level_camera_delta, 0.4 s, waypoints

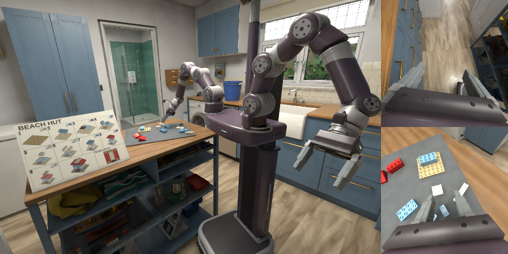R -246 389 1429, -65 76 -5, -9 0 100, 48. L 329 281 413, -60 74 -30, -41 3 91, 94. Base. Camera 464, -1 31 95, 100 4 0

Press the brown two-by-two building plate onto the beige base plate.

R647510550499511500500 L501500500500500500500 B500500500
